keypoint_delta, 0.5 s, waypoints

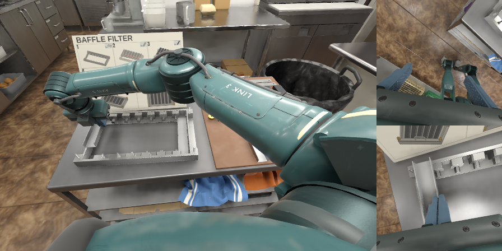R -303 420 416, -3 93 36, 100 0 7, 1. L -394 249 47, -1 100 0, 87 1 50, 110. Base. Head -30 46. Camera 487, 0 72 69, 100 0 0

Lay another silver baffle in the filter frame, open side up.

R503518477503495514494495513 L499500500502499500502501500 B500500500
